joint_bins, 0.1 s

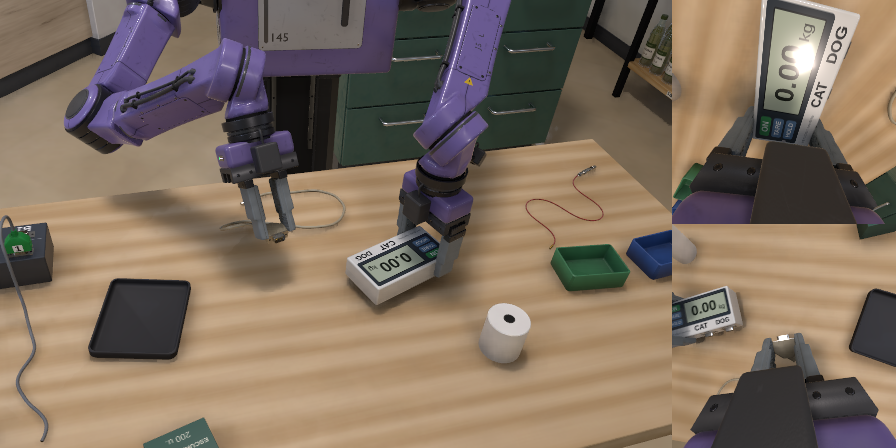R joints 51 30 142 107 5 118 168, 585 -131 92, 50 18 -85, 32 -95 -1, 30. L joints 124 -1 26 69 -4 -71 -18, 599 93 32, 0 0 -100, -91 -41 0, 75. Torso joints 674. Camera 1249 -222 667, -74 20 -65, 20 98 7

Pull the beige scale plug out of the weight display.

125 134 134 123 133 122 123 54 127 128 128 128 128 129 128 175 128
